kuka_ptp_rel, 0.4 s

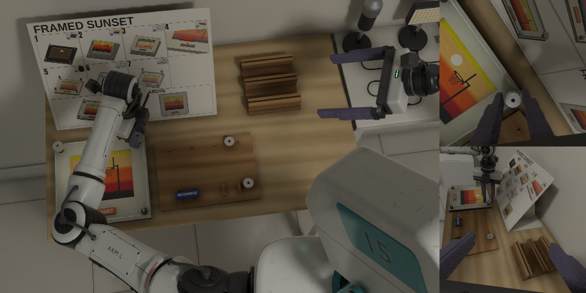R joints 81 43 -77 97 112 -47 146, 531 -1 1066, 19 82 -54, 98 -22 0, 128. L joints 46 57 -42 80 -114 95 86, 487 446 844, 0 0 -100, 96 -28 0, 32. Torso joints 376. Base. Camera -64 210 2131, 38 2 -92, 5 -100 0

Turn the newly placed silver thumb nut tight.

L: PTP_REL {A1 -2.34, A2 -1.43, A3 4.26, A4 0.25, A5 -2.59, A6 1.73, A7 44.17}
